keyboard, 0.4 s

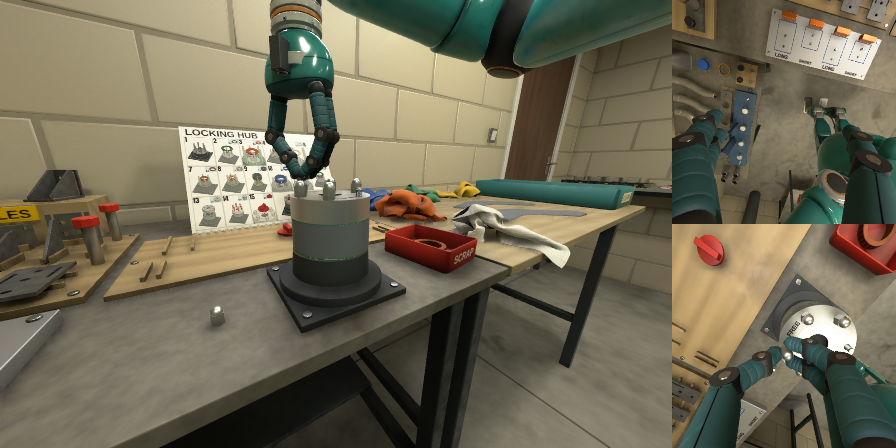R -47 4 316, 0 100 1, 92 1 -38, 1, tips 0 -10 145, 12 9 147, -12 9 147. L -460 -244 -172, 0 100 0, 77 0 64, 126, tips 0 75 145, 12 -74 147, -12 -74 147. Base. Head -40 15. Camera 1018, 0 26 97, 100 0 0

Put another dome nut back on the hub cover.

R> d1 f3 x1
